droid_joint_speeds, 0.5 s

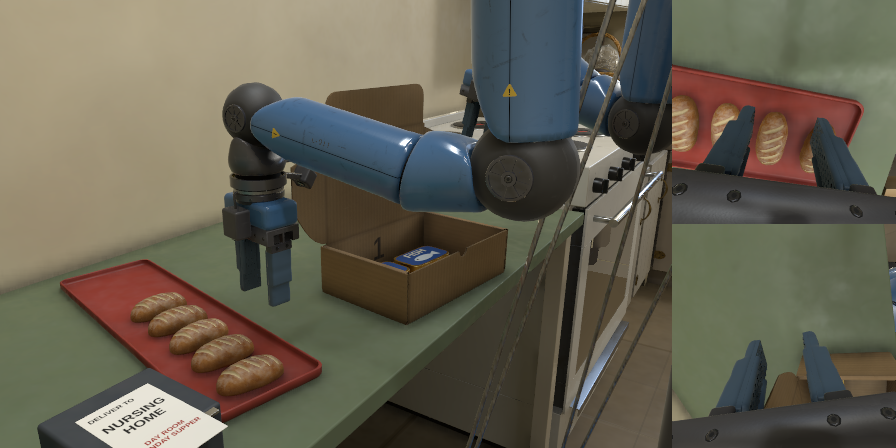R joints 13 -6 131 0 -111 -104, 407 -294 992, 24 -6 -97, -97 -1 -24, 36. L joints 14 -12 115 0 -102 74, 355 281 869, 1 -1 -100, -100 5 -1, 54. Torso joints 756. Base. Camera -216 702 1172, 69 -66 -30, -70 -71 -2

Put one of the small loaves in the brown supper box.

[0.01, 0.00, 0.00, 0.00, 0.00, 0.00, 0.61, 0.37, 0.16, -0.24, 0.00, 0.07, -0.39, 0.42, 0.000, 0.000, 0.000, 0.000]
